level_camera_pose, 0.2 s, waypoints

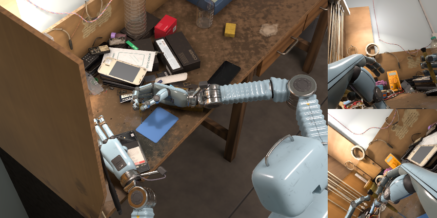R -72 1278 1007, -58 -3 -81, -81 0 58, 3, tips 18 75 128, 24 94 126, 7 94 126, -11 108 123, -28 111 106. L -161 1322 919, -10 60 80, 60 68 -43, 108, tips 15 -30 126, 25 -155 128, 6 -155 127, -9 -63 72, -21 -61 62. Camera 2145, 0 79 61, 100 0 0
R482819502442497419419500558003t500500500i500500500m500500500r500500500l500500500 L460831480490560580560568457108t500500500i500500500m500500500r500500500l500500500

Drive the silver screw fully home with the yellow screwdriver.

R482820502442497419419500558000t501508498i500501501m501509503l500499500 L460831480489559580560568458108t499502500l501500500
